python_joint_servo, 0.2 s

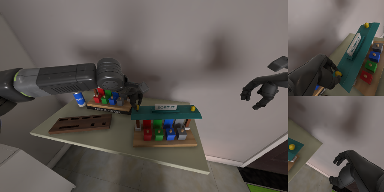R joints 129 81 -92 111 83 -89 38, 428 -416 261, 0 0 -100, 98 -18 0, 41, tips 15 19 125, 24 75 125, 6 75 125, -10 40 66, -22 39 60. L joints 116 36 -93 113 80 -69 55, 465 44 198, 1 0 -100, -89 46 -1, 5, tips 16 -33 123, 16 -61 125, 7 -45 63, -10 -42 56, -22 -42 51. Torso joints 255. Base. Camera 119 0 501, 82 2 -58, 3 -100 0
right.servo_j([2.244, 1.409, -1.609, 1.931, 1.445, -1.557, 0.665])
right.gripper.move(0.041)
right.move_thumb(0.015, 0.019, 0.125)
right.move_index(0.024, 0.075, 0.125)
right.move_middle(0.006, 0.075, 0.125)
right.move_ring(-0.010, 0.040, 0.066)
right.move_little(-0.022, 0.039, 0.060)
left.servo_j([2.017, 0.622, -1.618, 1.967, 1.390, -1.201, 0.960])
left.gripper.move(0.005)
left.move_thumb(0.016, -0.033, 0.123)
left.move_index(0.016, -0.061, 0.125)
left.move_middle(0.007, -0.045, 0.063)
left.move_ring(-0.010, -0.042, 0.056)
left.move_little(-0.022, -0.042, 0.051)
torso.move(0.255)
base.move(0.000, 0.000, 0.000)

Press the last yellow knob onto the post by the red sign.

right.move_little(-0.021, 0.039, 0.060)
left.servo_j([2.009, 0.624, -1.624, 1.983, 1.366, -1.195, 0.977])
left.gripper.move(0.000)
left.move_thumb(0.017, -0.050, 0.117)
left.move_index(0.018, -0.043, 0.118)
